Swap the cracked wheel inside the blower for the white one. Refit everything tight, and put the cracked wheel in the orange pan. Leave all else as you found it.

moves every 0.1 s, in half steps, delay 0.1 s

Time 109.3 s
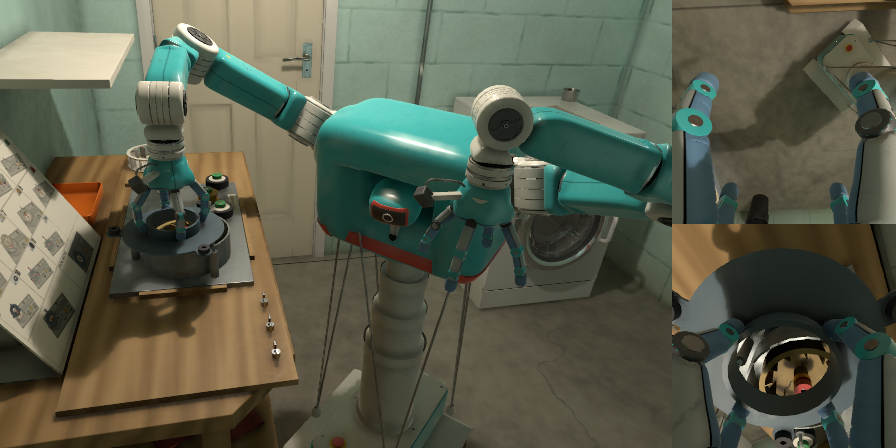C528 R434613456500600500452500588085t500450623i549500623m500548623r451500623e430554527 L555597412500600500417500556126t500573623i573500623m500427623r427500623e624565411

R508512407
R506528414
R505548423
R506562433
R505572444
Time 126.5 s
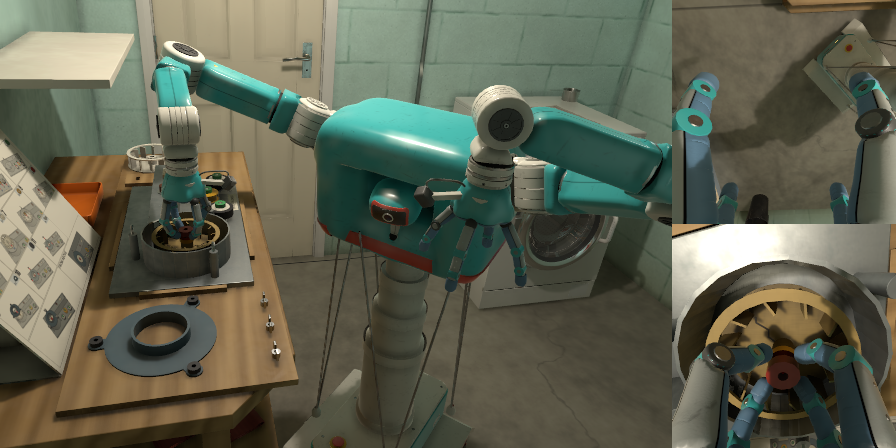C528 R434629481500600501423500437030t500478623i521500623m500521623r477500623e418566550 L555597412500600500417500556126t500573623i573500623m500427623r427500623e624565411

R501496502498620501500i502500500m500502500
R501496502497620499500t500499500r499500500
R501498502499622498500e504488501
R501498502500622500500m500501500
R501496502500618500500i501500500
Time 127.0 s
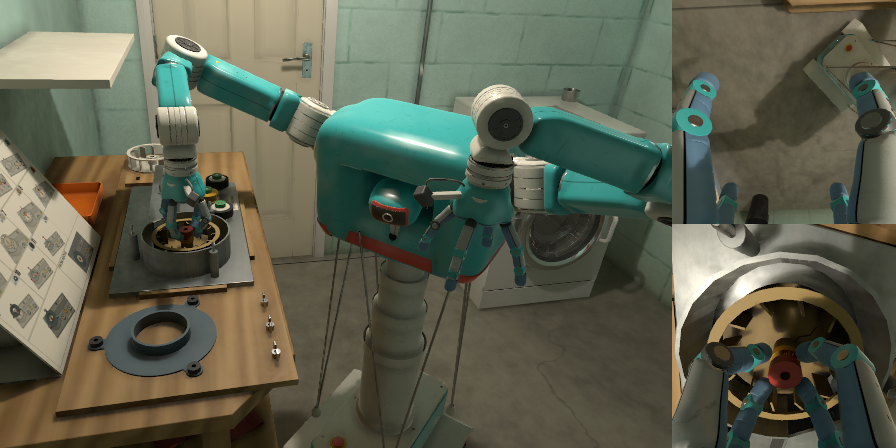C528 R434629481500600500410500543032t500477623i523500623m500523623r477500623e419563550 L555597412500600500417500556126t500573623i573500623m500427623r427500623e624565411

R501496502500620500500e506488500
R501496502498622501500
R502498499498620501500
R501498502500620500500e507486496
R501496502500620500500
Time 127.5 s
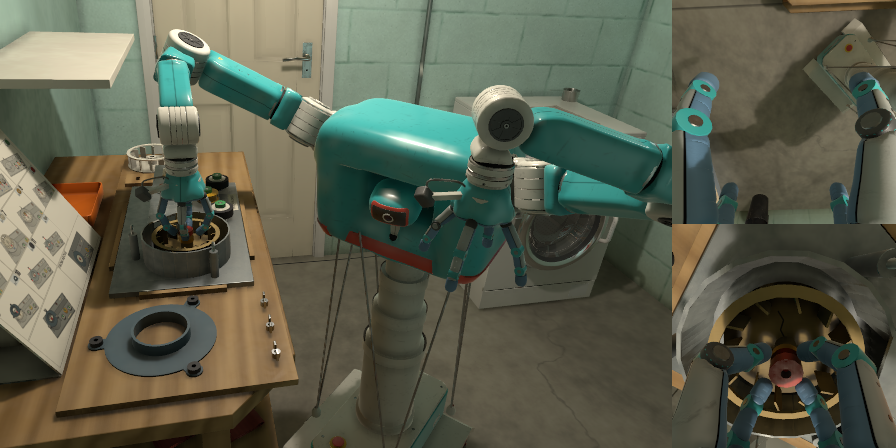C528 R434629481500600500488500599033t500477623i523500623m500523623r476500623e420560550 L555597412500600500417500556126t500573623i573500623m500427623r427500623e624566411

R501496502500620500500
R501498502500618500500e510484497
R500498500498618501500
R502496499498620501500
R501496502500620500500
